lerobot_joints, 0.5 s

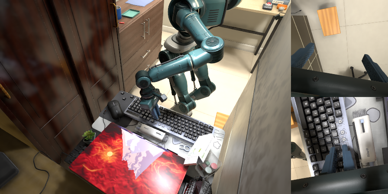R joints 87 24 110 97 -73 -88 36, 257 -596 70, 32 12 -94, 34 -94 -1, 14. L joints -43 136 29 109 117 -60 40, 432 279 189, 0 0 -100, 0 100 0, 110. Torso joints 358. Base. Camera 615 -993 753, -51 46 -72, 67 74 0
{"right_j1.pos": 86.6, "right_j2.pos": 23.6, "right_j3.pos": 109.9, "right_j4.pos": 97.2, "right_j5.pos": -72.7, "right_j6.pos": -88.5, "right_j7.pos": 35.8, "right_grip.pos": 13, "left_j1.pos": -42.7, "left_j2.pos": 136.3, "left_j3.pos": 29.0, "left_j4.pos": 109.3, "left_j5.pos": 116.5, "left_j6.pos": -59.8, "left_j7.pos": 40.3, "left_grip.pos": 100, "t1.pos": 357.6, "forward.pos": 0.0, "left.pos": 0.0, "turn_left.pos": 0.0}

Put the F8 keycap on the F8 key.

{"right_j1.pos": 86.9, "right_j2.pos": 16.9, "right_j3.pos": 111.3, "right_j4.pos": 91.6, "right_j5.pos": -71.1, "right_j6.pos": -83.4, "right_j7.pos": 46.8, "right_grip.pos": 10, "left_j1.pos": -42.8, "left_j2.pos": 136.3, "left_j3.pos": 29.0, "left_j4.pos": 109.3, "left_j5.pos": 116.5, "left_j6.pos": -59.8, "left_j7.pos": 40.3, "left_grip.pos": 100, "t1.pos": 357.7, "forward.pos": 0.0, "left.pos": 0.0, "turn_left.pos": 0.0}
